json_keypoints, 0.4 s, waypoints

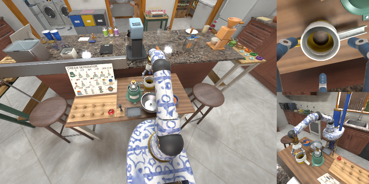R 674 -43 146, 0 0 -100, 71 71 0, 107, tips 0 -62 147, 53 31 147, -53 30 147. Base. Head -6 54. Camera 13 143 801, 58 -7 -81, -11 -99 0
{"arm": {"points": [674.7, -43.3, 265.8, 629.1, -88.1, 146.0, 719.2, 1.7, 145.6], "thumb": [0.0, -62.1, 146.7], "index": [53.3, 31.0, 146.8], "middle": [-52.9, 30.4, 146.5]}, "base": [0.0, 0.0, 0.000], "head": [-0.113, 0.943]}

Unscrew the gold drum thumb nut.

{"arm": {"points": [652.1, -9.9, 328.3, 602.3, -9.5, 208.6, 700.3, -9.5, 208.0], "thumb": [0.0, -51.9, 146.7], "index": [37.3, 21.3, 146.8], "middle": [-36.2, 20.9, 146.5]}, "base": [0.1, 0.0, 0.000]}
